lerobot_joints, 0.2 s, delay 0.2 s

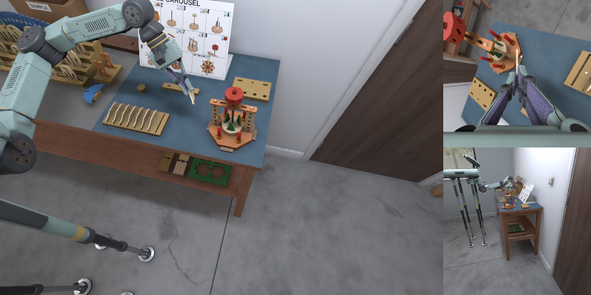R joints -19 98 72 98 61 75 78, 600 -386 999, -22 -54 -81, -40 81 -43, 2. Torso joints 608. Base. Camera 89 -627 1541, 50 12 -86, 24 -97 0
{"j1.pos": -18.7, "j2.pos": 97.9, "j3.pos": 71.6, "j4.pos": 97.8, "j5.pos": 61.3, "j6.pos": 75.5, "j7.pos": 77.6, "grip.pos": 2, "t1.pos": 608.0, "forward.pos": 0.0, "left.pos": 0.0, "turn_left.pos": 0.0}

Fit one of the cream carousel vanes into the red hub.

{"j1.pos": -20.0, "j2.pos": 100.6, "j3.pos": 71.7, "j4.pos": 102.8, "j5.pos": 72.9, "j6.pos": 59.8, "j7.pos": 64.3, "grip.pos": 0, "t1.pos": 608.1, "forward.pos": 0.0, "left.pos": 0.0, "turn_left.pos": 0.0}
